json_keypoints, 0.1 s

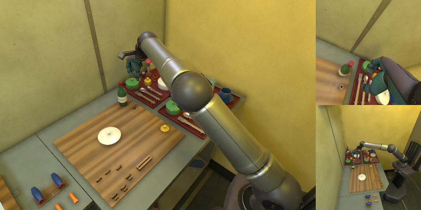R 673 -338 175, -1 -1 -100, 84 -55 -1, 38, tips 15 20 124, 24 73 125, 7 73 125, -10 40 66, -21 39 60. Base. Camera 256 357 707, 29 -69 -67, -92 -40 1
{"arm": {"points": [674.4, -337.4, 295.1, 648.7, -322.3, 175.3, 697.1, -354.1, 174.9], "thumb": [14.6, 20.3, 124.5], "index": [23.6, 73.5, 125.3], "middle": [6.6, 73.1, 125.4], "ring": [-9.6, 40.1, 65.8], "little": [-21.0, 38.9, 59.7]}, "base": [0.0, 0.0, 0.000]}

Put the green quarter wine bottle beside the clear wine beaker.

{"arm": {"points": [719.1, -301.3, 295.3, 694.1, -286.0, 175.4, 742.9, -317.4, 175.2], "thumb": [14.7, 20.0, 124.5], "index": [23.6, 73.3, 126.0], "middle": [6.6, 73.8, 125.4], "ring": [-9.6, 40.7, 65.6], "little": [-20.8, 38.9, 59.8]}}
